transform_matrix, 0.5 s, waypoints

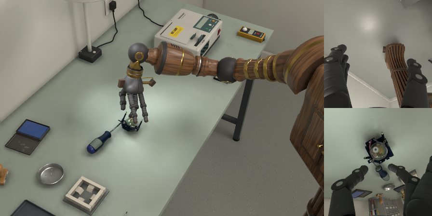R 596 -534 92, 26 26 -93, -27 94 19, 43, tips 0 -31 145, 23 103 129, 0 30 147, -23 103 129. L 435 370 328, 0 0 -100, 0 -100 0, 126, tips 0 76 145, 23 -74 147, 0 -74 147, -23 -74 147. Camera 820 562 1214, -22 -67 -70, -96 28 3
right matrix: -0.928 -0.266 0.261 0.596 -0.197 0.944 0.263 -0.534 -0.317 0.193 -0.929 0.092; gripper: 0.043; thumb: 0.000 -0.031 0.145; index: 0.023 0.103 0.129; middle: 0.000 0.030 0.147; ring: -0.023 0.103 0.129
left matrix: 1.000 0.000 0.000 0.435 0.000 -1.000 0.000 0.370 0.000 0.000 -1.000 0.328; gripper: 0.126; thumb: 0.000 0.076 0.145; index: 0.023 -0.074 0.147; middle: 0.000 -0.074 0.147; ring: -0.023 -0.074 0.147

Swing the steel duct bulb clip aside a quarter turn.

right matrix: -0.933 -0.223 0.284 0.598 -0.138 0.947 0.291 -0.534 -0.334 0.232 -0.914 0.092; gripper: 0.044; thumb: 0.000 -0.032 0.144; middle: 0.000 0.030 0.146
left matrix: 1.000 0.001 0.000 0.434 0.001 -1.000 0.000 0.370 0.000 0.000 -1.000 0.328
